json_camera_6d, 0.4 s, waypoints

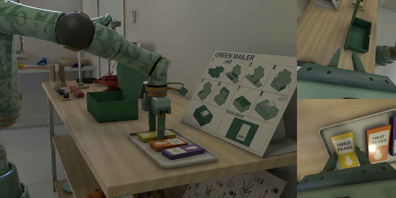R 25 108 1050, 0 98 20, 37 18 -91, 55. L -155 -192 1545, 24 87 -44, -92 5 -40, 35. Base. Camera 332, 0 -98 -19
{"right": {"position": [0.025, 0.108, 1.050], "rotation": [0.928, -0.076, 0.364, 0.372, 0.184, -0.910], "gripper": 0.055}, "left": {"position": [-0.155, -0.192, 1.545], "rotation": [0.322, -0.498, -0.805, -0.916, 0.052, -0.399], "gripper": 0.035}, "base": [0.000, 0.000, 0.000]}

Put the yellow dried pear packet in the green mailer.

{"right": {"position": [0.025, 0.092, 1.047], "rotation": [0.928, -0.077, 0.364, 0.372, 0.184, -0.910], "gripper": 0.045}, "left": {"position": [-0.154, -0.192, 1.545], "rotation": [0.322, -0.498, -0.805, -0.916, 0.052, -0.399], "gripper": 0.035}, "base": [0.000, 0.000, 0.000]}
